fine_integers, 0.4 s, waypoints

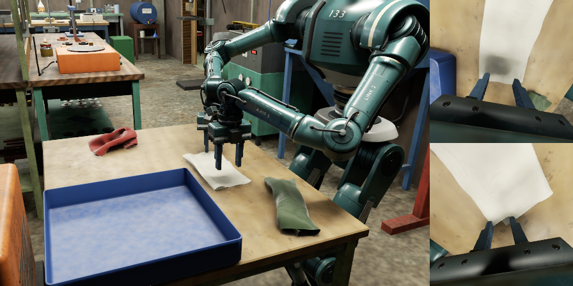R 392 -148 17, 0 -1 -100, 92 -39 0, 36. L 438 61 60, 0 -1 -100, -100 0 0, 50. Base. Camera 873 958 518, -37 -85 -37, -92 40 2
39235,-14803,1725,26123,17391,-128,3599,43773,6139,5952,22137,-22242,113,5005,0,0,0

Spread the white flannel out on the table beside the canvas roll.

39218,-14793,1372,26127,17396,-116,3599,43768,6133,5958,22139,-22245,115,5005,18,0,0
